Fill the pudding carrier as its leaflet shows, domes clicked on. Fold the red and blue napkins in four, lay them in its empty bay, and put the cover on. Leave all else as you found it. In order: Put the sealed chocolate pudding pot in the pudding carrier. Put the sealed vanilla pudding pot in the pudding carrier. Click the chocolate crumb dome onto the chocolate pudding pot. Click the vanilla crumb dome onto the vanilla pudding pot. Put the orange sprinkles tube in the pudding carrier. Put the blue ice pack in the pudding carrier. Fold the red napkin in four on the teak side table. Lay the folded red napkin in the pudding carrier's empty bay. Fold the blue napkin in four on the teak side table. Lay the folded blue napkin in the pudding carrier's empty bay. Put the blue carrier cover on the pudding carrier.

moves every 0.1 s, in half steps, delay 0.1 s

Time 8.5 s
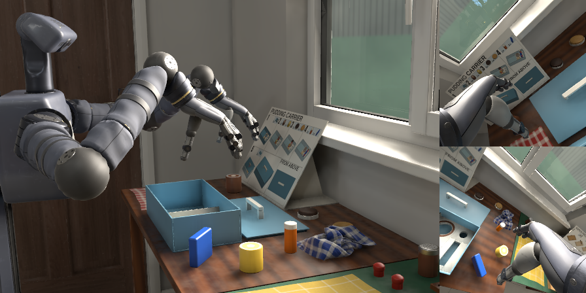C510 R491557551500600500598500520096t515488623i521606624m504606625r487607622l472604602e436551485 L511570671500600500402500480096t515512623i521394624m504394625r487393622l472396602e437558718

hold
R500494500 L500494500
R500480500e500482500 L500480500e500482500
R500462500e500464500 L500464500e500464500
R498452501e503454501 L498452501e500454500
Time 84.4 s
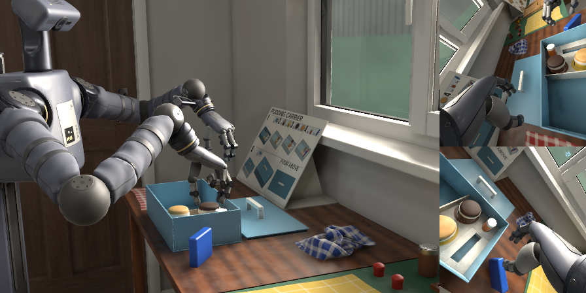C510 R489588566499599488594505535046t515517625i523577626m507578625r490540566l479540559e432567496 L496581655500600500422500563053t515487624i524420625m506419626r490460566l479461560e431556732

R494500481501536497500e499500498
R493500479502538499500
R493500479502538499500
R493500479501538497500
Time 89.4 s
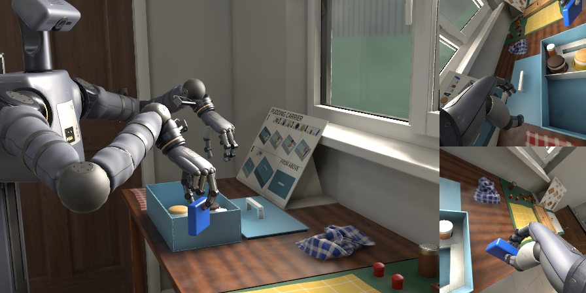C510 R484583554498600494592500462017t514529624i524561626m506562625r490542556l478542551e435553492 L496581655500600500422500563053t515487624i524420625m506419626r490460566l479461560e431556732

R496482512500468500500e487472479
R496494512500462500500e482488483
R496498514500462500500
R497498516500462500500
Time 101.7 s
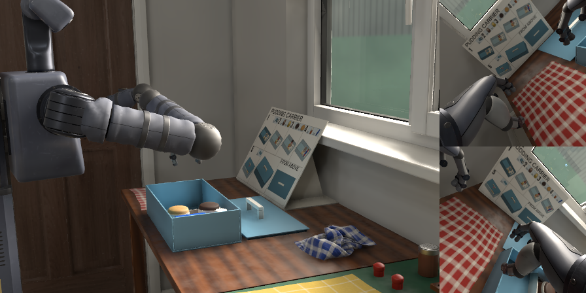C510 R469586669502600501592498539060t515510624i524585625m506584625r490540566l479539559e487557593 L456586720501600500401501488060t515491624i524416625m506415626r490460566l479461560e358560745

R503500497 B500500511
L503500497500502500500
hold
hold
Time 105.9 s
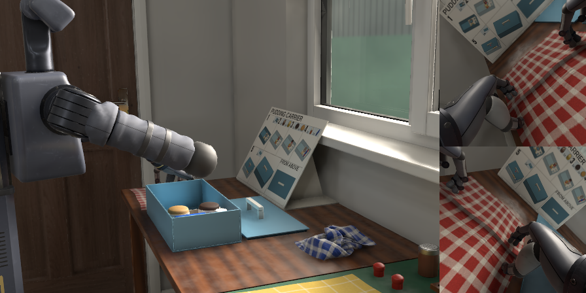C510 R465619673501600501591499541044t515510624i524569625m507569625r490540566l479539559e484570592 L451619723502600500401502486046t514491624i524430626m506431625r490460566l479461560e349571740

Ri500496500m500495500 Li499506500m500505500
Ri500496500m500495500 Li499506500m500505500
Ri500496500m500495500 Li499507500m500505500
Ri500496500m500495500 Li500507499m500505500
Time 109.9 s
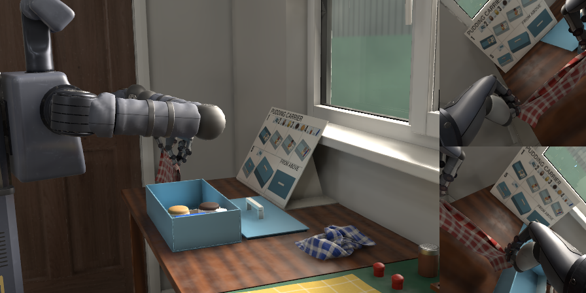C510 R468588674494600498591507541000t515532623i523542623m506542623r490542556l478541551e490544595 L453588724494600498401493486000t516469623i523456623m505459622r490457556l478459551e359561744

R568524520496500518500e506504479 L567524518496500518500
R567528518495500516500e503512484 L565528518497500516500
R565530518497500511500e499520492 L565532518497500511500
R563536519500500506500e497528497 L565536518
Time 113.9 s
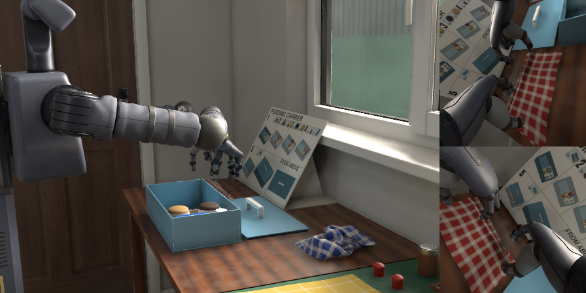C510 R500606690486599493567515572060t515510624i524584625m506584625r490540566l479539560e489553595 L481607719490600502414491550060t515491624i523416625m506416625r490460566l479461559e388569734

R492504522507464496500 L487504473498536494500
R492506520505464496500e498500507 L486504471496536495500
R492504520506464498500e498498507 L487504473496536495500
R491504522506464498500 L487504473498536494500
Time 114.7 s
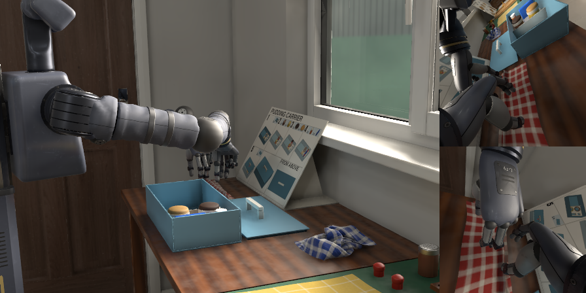C510 R496608700494600496521505598060t515509624i524584625m506584625r490540566l479539560e487555598 L476609707500600501452499588060t515491624i523416625m506416625r490460566l479461559e389571731

R492504522505464496500 L487504475498534494500
R492504520505464496500 L488504477498530494500e508498497
R492504520505464496500 L493502485497520499500
R492504520505464496500
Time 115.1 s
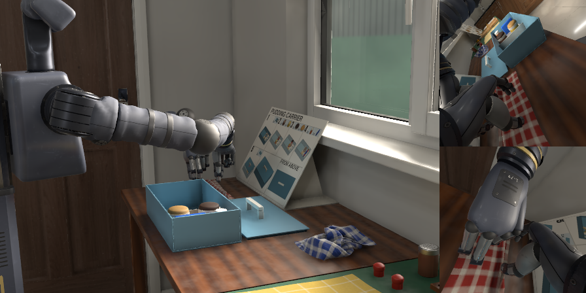C510 R495608704497600499494501600060t515509624i524584625m506584625r490540566l479539560e484557603 L473609702504600500472502596060t515491624i523416625m506416625r490460566l479461559e391571731

R492504522505464496500 L499500498500500500500
R494504519505468496500
R495502510504480499500
hold
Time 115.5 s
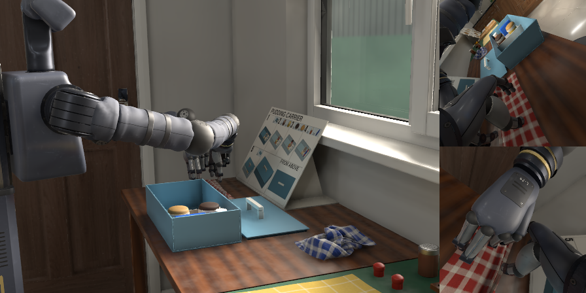C510 R494609708499600502472498596060t515509624i524584625m506584625r490540566l479539560e481558609 L473609702504600500472502596060t515491624i523416625m506416625r490460566l479461559e391571731

hold
hold
R504518499 L503518497500498500500
R508536497499498498500 L507536496
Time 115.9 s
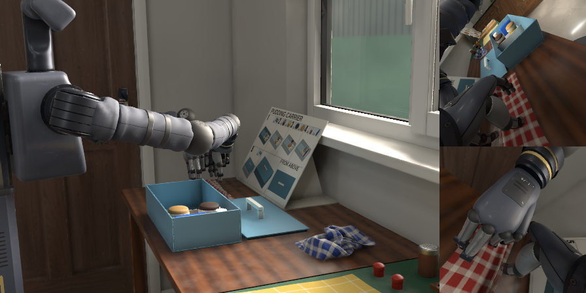C510 R494610708499600502472498596060t515509624i524584625m506584625r490540566l479539560e481559609 L474611702504600500472502596060t515491624i523416625m506416625r490460566l479461559e391572730

R508540497 L509538495500498500500
R506532498500498500500 L506532498
R500528500 L501528497
R498522501 L500524500
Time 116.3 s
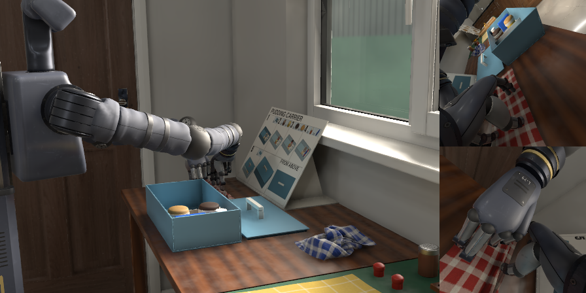C510 R495618708499600502471498596060t515509624i524584625m506584625r490540566l479539560e478562611 L475618701504600500471501596060t515491624i523416625m506416625r490460566l479461559e391575728

R500514500 L500514500
hold
Lt501500500
Li501499500
Rt501505500i500496500m500496500 Lt501494500i501504500m500504500
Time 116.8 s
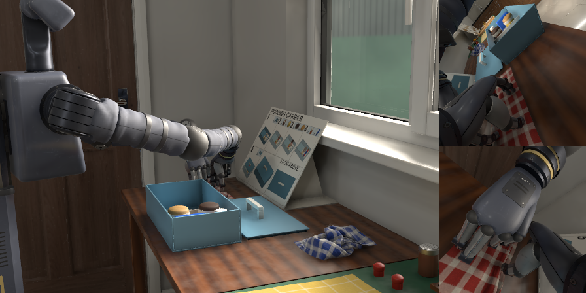C510 R495619708500600501471499596060t515509624i524584625m506584625r490540566l479539560e478562612 L475619701504600500471501596060t515491624i523416625m506416625r490460566l479461559e392575728

Rt500506500i500495500m500495500 Li500505500m500505500
Ri500495500m500495500 Lm500505500
Ri500495500m500495500 Lt500494500i500505500m500505500
Ri500495500m500495500 Li500505500m500505500
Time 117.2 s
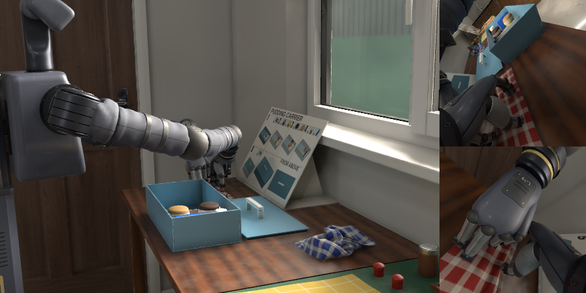C510 R495619708500600501471499596053t514511624i524579626m506579625r490540566l479539560e478562611 L475619701504600500471501596053t515488624i524419625m506421625r490460566l479461559e392575728

Rt501505500i500495500m500495500 Li500505500m500505500
Rt501500500i500495500m500495500 Lt501495500i500505500m500505500
Ri500494500m500495500 Lt501495500i500505500m500505500
Ri500494500m500495500 Li500505500m500505500
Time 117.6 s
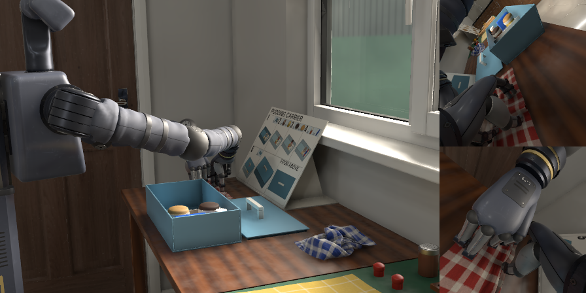C510 R495619708500600502471499596047t515511624i524573626m506573625r490540566l479539560e478562611 L475619701505600500471502596045t514486624i524423625m506428625r490460566l479461559e392575728

Ri500494500m500495500 Lt501495500i500505500m500505500
Ri500494500m500495500 Li500505500m500505500
Ri500494500m500495500 Lt500495500i500505500m500505500
Ri500494500m500495500 Lt500495500i500505500m500505500
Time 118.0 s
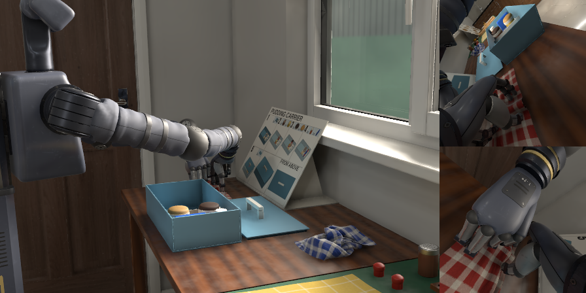C510 R495619708500600502471498596041t515510624i524566626m506567625r490540566l479539560e478563611 L475619701505600500471502596037t515483624i524427625m506434625r490460566l479461559e392575728

Ri500493500m500495500 Li500505500m500505500
Ri500493499m500495500 Lt501495500i500505500m500505500
Ri500493499m500495500 L499512503t501495500i500505500m500505500
Ri500494500m500495500 Lt501495500i500505500m500505500
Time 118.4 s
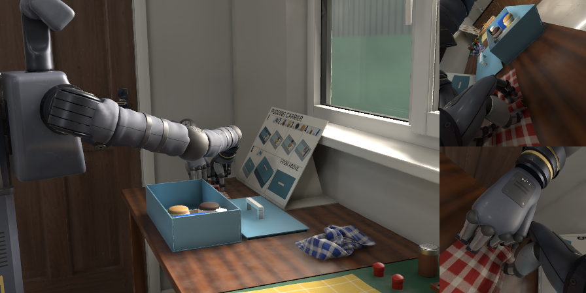C510 R495619708500600502471498596034t515510624i524559625m506560625r490540566l479539560e478563611 L475619701505600500471502596027t515478624i524432625m506441625r490460566l479461559e392575728

Ri500495500m500495500 Lt500495500i500505500m500505500
Ri499495500m500495500 Lt500495500i500505500m500505500
Ri499494500m500495500 Lt500495500i500506500m500505500
Ri500495500m500495500 Lt501495500i500506500m500505500
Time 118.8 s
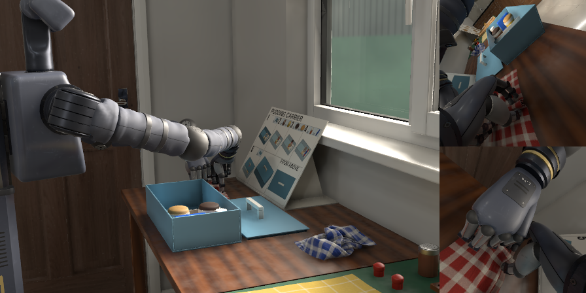C510 R495619708500600502471498596028t515510624i524553626m506554625r490540566l479539560e478563611 L475619701505600499471502596017t514474624i524437626m506447625r490460566l479461559e392575728

Ri500494499m500495500 Lt501495500i499506500m500505500
Rt500501500m500495500 Lt500495500i499506500m500505500
Rt500511500i499497499m500498499 Lt500495500i500506500
Rt501522497i498493497m499495496r500500498l500500498 Lt500495500i500501500
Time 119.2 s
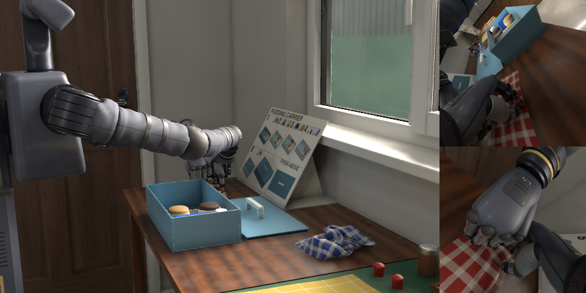C510 R495619708500600502471498596021t515512624i524547625m506548625r490540566l479539560e478563611 L475619701505600499471502596006t515469624i524443626m506452626r490460566l479461559e392575728

Rt502532494i496489495m499490494r500500497l501500497 Lt500494500
Rt503531492i496489495m499488494 Lt500493500
Rt503523493m499491496r500500497l501501497 Lt500493500
Rt503522493r500500497 Lt501488496i499507498m499507496r500500499l500500499
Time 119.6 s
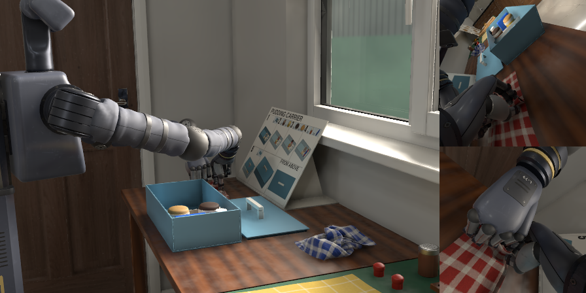C510 R495619708500600502471498596000t515529623i522543623m505541621r490540563l479539557e478563611 L475618701505600500471502596004t515465626i524442626m507451627r490460566l479461559e392575728

Rt503524492m499493496l500500498 Lt503477491i498513496m498512493r500500497l500500497
Ri497490495r500500497l500500498 Lt504469486i497516494m498516490l501500497
Rt502525492l500500498 Lr500500497
Rr500500497l500501498 Lr500500497l501499498
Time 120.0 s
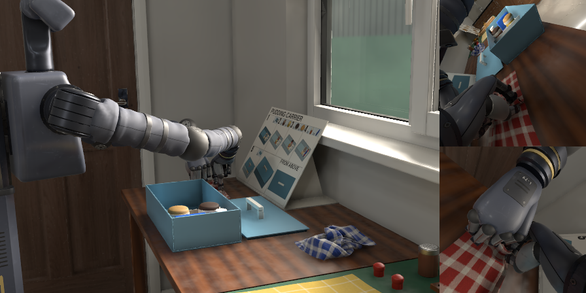C510 R495619708500600502471498596000t516530623i521544623m505541622r491540560l479540554e478563611 L475619701505600500471501596000t514464625i523450624m507451626r490460563l479461557e391575728

Rl500501498 Lr500500497l500500498
R502506499r499501498 L499510503r500500497l500500498
R502494499t502524491l500501498 L499496503r500500497l500500498
R502480499e511484494 L501482502l500499498
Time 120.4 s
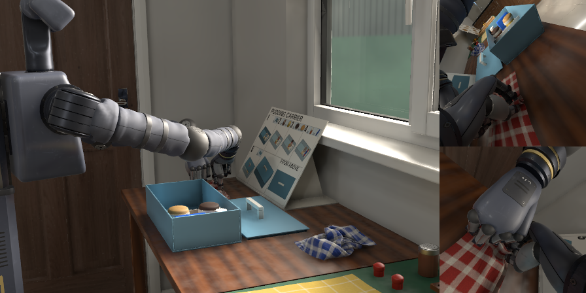C510 R495618708500600502471498596000t515530623i521545624m506541622r490541557l479541552e478562611 L475618701504600500471501596000t514463625i523449624m506451626r491460560l479460554e391575728

R502468499r500501499 L500468500r500499498l500499498
R502464499 L497464499
R499476498r500502499 L497476499r499499498l500499499
Lr499499499l500499499
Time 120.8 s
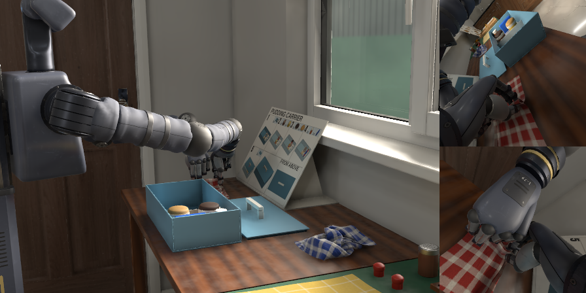C510 R495612707500600502471498596000t515531623i521545624m506541622r490542556l478542551e480559610 L475612701504600500471502596000t514463625i523449624m506451626r490459557l479459552e392573729

hold
Lr500498499
R500500500
R500494500 L499496498
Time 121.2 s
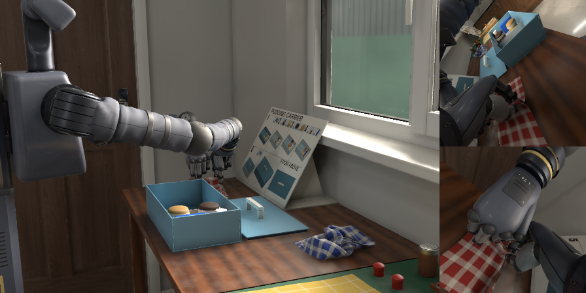C510 R495612708500600502471498596000t515531623i521545624m506541622r490543556l478542551e480559610 L475612701504600500471502596000t514463625i523449624m506451626r490457556l478459551e392573729

R500470500 L500470500
R500440500 L500440500
R500420500 L498420501
R499414496 L495414497
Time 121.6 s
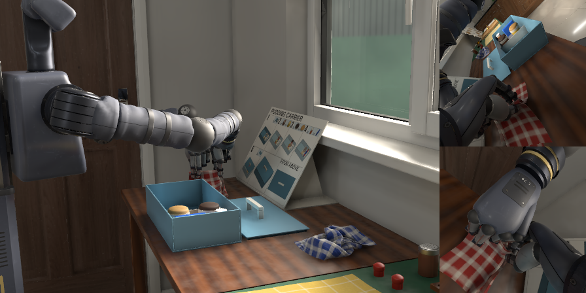C510 R495601708500600502471498596000t515531623i521545624m506541622r490543556l478542551e482554609 L475601701504600500471502596000t514463625i523449624m506451626r490457556l478459551e393569731

R491418491e518458485 L489416491e501466516
R477428480 L477428480e494470519
R458456463499498498500 L456456464502498499500e475492519
R441484448499498496500 L441484450501498497500
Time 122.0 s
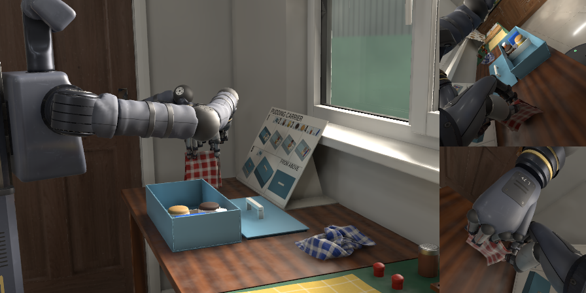C510 R490586703501600502470498596000t515531623i521545624m506541622r490543556l478542551e487547603 L470587697505600501470501596000t514463625i523449624m506451626r490457556l478459551e391564735

R432500442 L432498442501500497500
R430502441499500498500 L430500443501500497500
R430504441499500498500 L432502442
R432506441501498497500e513500445 L434504440501498497500
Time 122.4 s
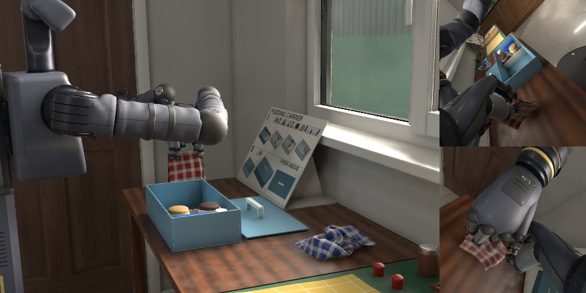C510 R475586691503600502470499596000t515531623i521545624m506541622r490543556l478542551e491549590 L455586685507600502470500595000t514463625i523449624m506451626r490457556l478459551e381567737

R441508435501498496500 L442506435
R456508430 L458508432501500497500
R482512426499500496500 L485510429501500496500
R505516427500500494500 L507512426502500493500
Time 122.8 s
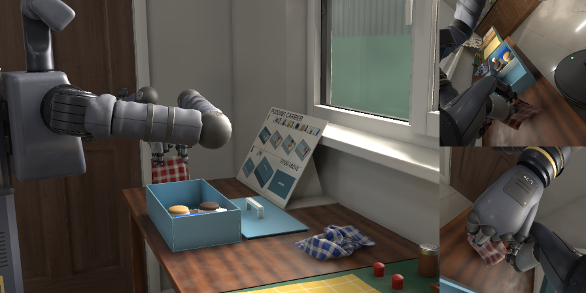C510 R466587677507600502470500595000t515531623i521545624m506541622r490543556l478542551e493549577 L447588670510599503469500595000t514463625i523449624m506451626r490457556l478459551e380571736

R518518427502500493500 L518514427502500493500
R522518427503498495500 L520514428502500493500
R520516428501498496500 L521516430502500493500
R521518430500500494500 L522516432502500493500
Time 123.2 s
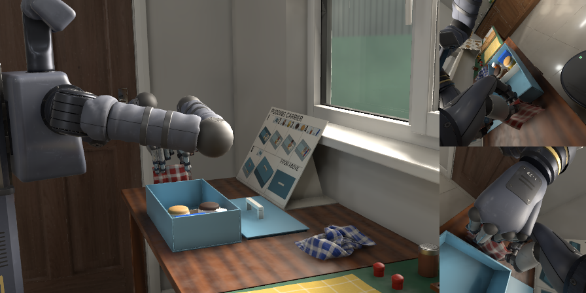C510 R471591661511599504469500595000t515531623i521544624m506541622r490543556l478542551e493550560 L451591655515599505469500595000t514463625i523449624m506451626r490457556l478459551e390574729

R521520436500500494500 L521518436
R518522441501500496500 L518522441501500496500
R516526446501500496500 L516526446502500493500
R515528451501500496500e483496442 L515528451
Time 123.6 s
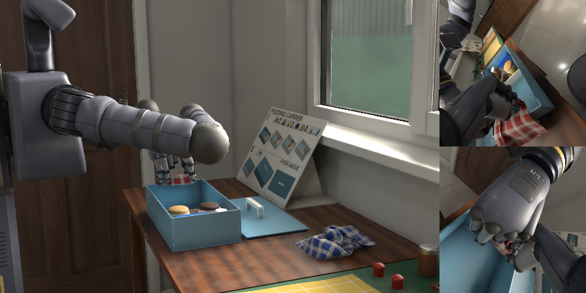C510 R475596648516599505470500595000t515531623i521544624m505541622r490543556l478542551e489551545 L455596642519598506469500595000t514463625i523449624m506451626r490457556l478459551e398578721

R513532458 L513532458
R513534464 L511534465
R511536469 L511536469
R509534472 L509536472
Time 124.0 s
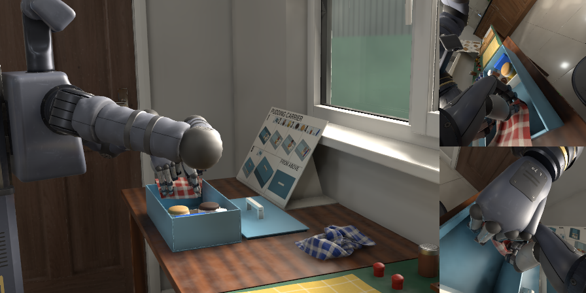C510 R478603640517598505470500595000t515531623i521544624m505541622r490543556l478542551e486551536 L458603633519598506469500595000t514463625i523449624m506451626r490457556l478459551e401582715

R509536472 L508536472
R509534472 L510534473
R509532472 L510532473499500498500
R511528469497500499500 L509530472497500497500
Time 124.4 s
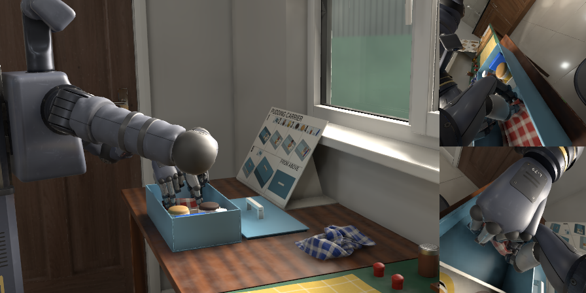C510 R480610634517598505470500595000t515531623i521544624m505541622r490543556l478542551e483552530 L460610627520598506469500595000t514463625i523449624m506451626r490457556l478459551e402586710

R509524470493500498500 L509524470493500498500
R509518470491500497500 L509518470491500499500
R506510481 L504510482495500497500
hold
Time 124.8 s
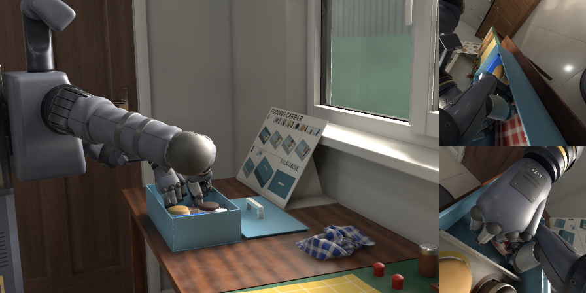C510 R482614628518598500470505595000t515531623i521544624m505541622r490543556l478542551e481552527 L462614621521598502470505595000t514463625i523449624m506451626r490457556l478459551e402589706

hold
hold
Rt502523492m499493496 L500500500t504471487
R500500500t502518495i500496498m500501499r500499502l500499501 L500500500t503480491i499504497m499508494r500501502l500500501
Rt500506499i502510502m501515502r500499504l501499503 Lt501496497i500493500m500494498r500501504l500501503
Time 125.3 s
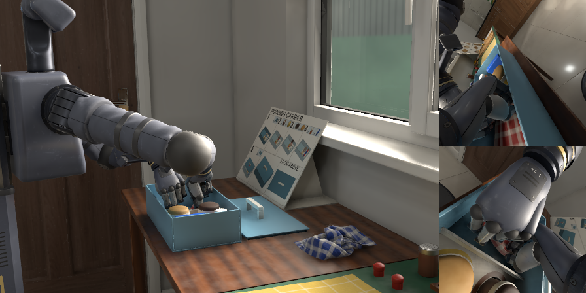C510 R482614628518598500470505595000t515530623i521545624m505541622r490543556l478542551e481552527 L462614621521598502470505595000t514463624i523449624m506451626r490457556l478459551e402589706

Rt500498501i501515501m501524503r500497507l501498507 Lt501509500i500486501m501484500r500502508l501502507
Rt499495501i501520502m500522503r500498508l500499505 Lt500512501i500486501m501484500
Rt500493501i501517500r500499505l500499503 Lt500512502m501488500
Rt500497501i501509500m500504501r500500502l500500503 Lt500505500i500497500r500500502l500500502
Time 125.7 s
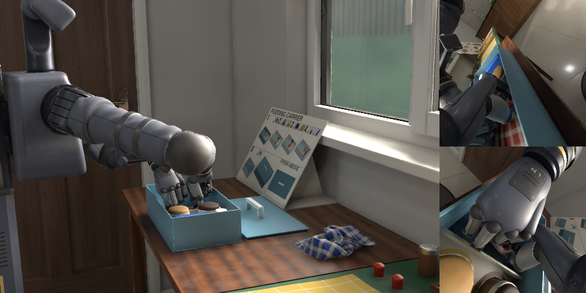C510 R482614628518598500470505595019t515529624i523561626m506565625r490540564l479540557e481552527 L462614621521598502469505595019t515470624i523435625m506438625r490460564l479461558e402589706

Rt500499500r500500501 Lt500501500m500494501r500500502
R500494500r500500501l500500503 L499494498m500495501
R499468503l500500503 L500468500
R499438504m500500499 L499440503
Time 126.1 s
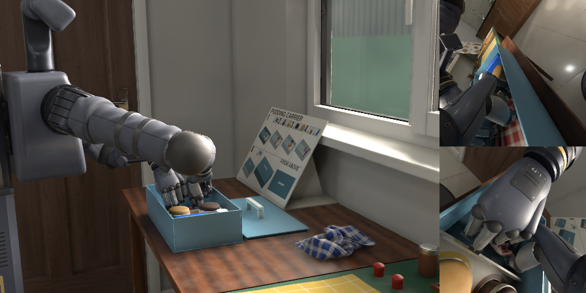C510 R481613628518598500470505595024t515527624i524566626m506567626r490540566l479539560e481551527 L462613621521598502469505595025t515473624i523434625m506432625r490460566l479461559e403588707

R497418505 L497420505m500501500
R498412507t500496500i500504500m500504500l500500499 L498414507t500505500i500495500m500497500
R506414511500502500500t500488500i500512500m500512500e511468509 L505414509t500512500i500488500m500491500
R520422515501506502500e513470513 L515422514499496503500
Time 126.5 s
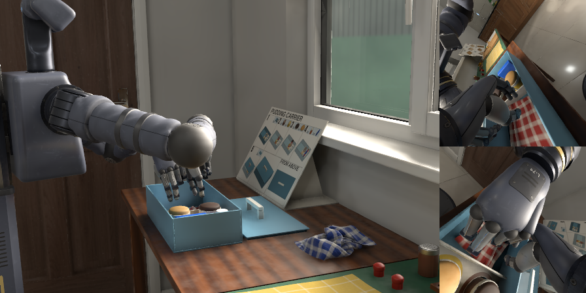C510 R481596629518598501470505595029t515525624i524569626m506569625r490540566l479539561e483545528 L461596623522598502470505595030t515475624i523431625m506429625r490460566l479461559e410580708

R553450527502516506500e516482522 L545446527498484507500m500494500
R584478537503528509500e520496534 L575474540496474512500
R601494542503534509500 L592492549494468515500
R605498543503534509500 L597496552494466513500
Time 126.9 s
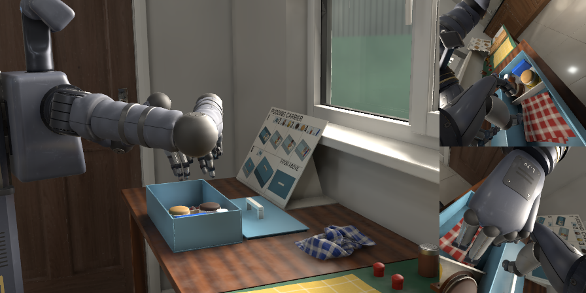C510 R494586635513599500484502599048t515516624i524578626m506578625r490540566l479539560e487543535 L473587629515599502457505590048t515484624i523422625m506422625r490460566l479461559e415574707

R605498543503534509500 L597496552496466512500
R602498542504536507500 L595496551496466512500
R604498541504536507500 L589498546496468512500
R604498541504534507500 L577498540497474509500
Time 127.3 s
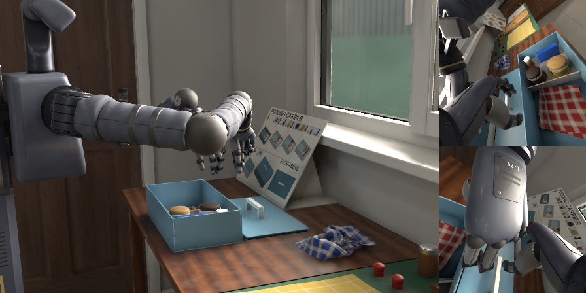C510 R517586644506600500510500599048t515515624i524578626m506578625r490540566l479539560e491545546 L493586640504600500435503576048t515485624i523422625m506422625r490460566l479461559e420568704

R597498539504532507500e515498563 L546498525497484505500
R583498535504528505500e513490559
R549498522501518502500e506496538
Re503500514
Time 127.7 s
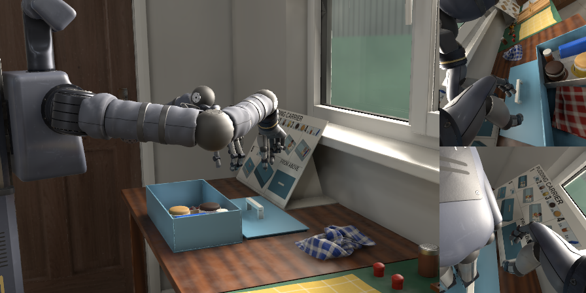C510 R536586652500600501531499595048t515515624i524578626m506578625r490540566l479539560e494544558 L501586644500600499428501569048t515485624i523422625m506422625r490460566l479461559e422566702

hold
L499502498
hold
B500500495
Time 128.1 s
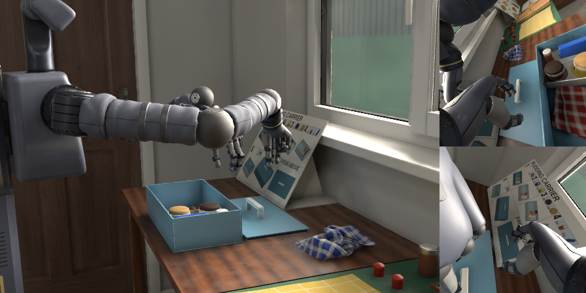C510 R536585652500600501533499594048t515515624i524578626m506578625r490540566l479539560e494544558 L501586644501600499428501569048t515485624i523422625m506422625r490460566l479461559e422566702

B500500487
B500500478
R501500496 B500500469
B500500460
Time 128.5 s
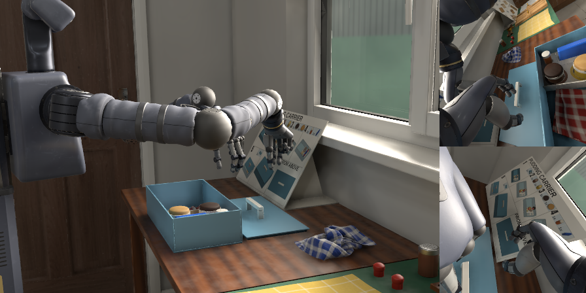C510 R538586645501600501537499593048t515515624i524578626m506578625r490540566l479539560e490544551 L502586638501600499431501572048t515485624i523422625m506422625r490460566l479461559e427566699

L499500498 B500500452
R499500498 B500500445
L499500496 B500500439
B500500433
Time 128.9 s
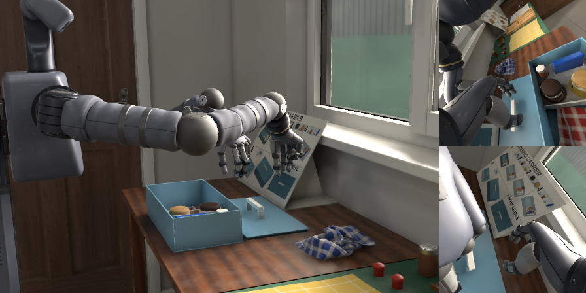C510 R542586619501600501551499586048t515515624i524578626m506578625r490540566l479539560e479544532 L505586618500600499443501582048t515485624i523422625m506422625r490460566l479461559e441566688

R499498498 B500500428
B500500424
B500500421
L500498500499502498500 B500500419
